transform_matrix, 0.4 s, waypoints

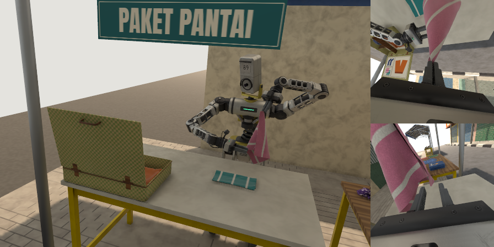R 501 42 242, 3 99 -14, 100 -4 0, 33. L 425 115 479, 55 -32 -77, 50 87 0, 3. Base. Camera 1986 142 808, -91 -30 -28, -33 94 6
right matrix: 0.006 0.999 0.035 0.501 0.140 -0.035 0.989 0.042 0.990 -0.001 -0.140 0.242; gripper: 0.033
left matrix: -0.667 0.500 0.553 0.425 0.385 0.866 -0.320 0.115 -0.638 -0.001 -0.770 0.479; gripper: 0.003
base: 0.000 0.000 0.000

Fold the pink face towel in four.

right matrix: 0.007 0.999 0.035 0.501 0.140 -0.035 0.989 0.042 0.990 -0.002 -0.140 0.242
left matrix: -0.667 0.499 0.553 0.425 0.383 0.867 -0.319 0.115 -0.639 0.000 -0.770 0.480; gripper: 0.002
